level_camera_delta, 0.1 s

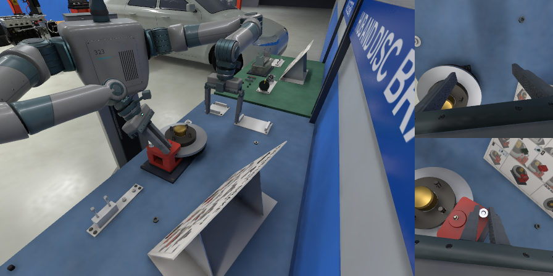R -142 471 533, 57 82 -6, -10 0 -99, 19. L 72 428 705, 0 100 0, 88 0 -48, 126. Base. Camera 607, 1 62 79, 100 -2 0

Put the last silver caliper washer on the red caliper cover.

R500506500500500500481 L500500500500500500500 B500500500
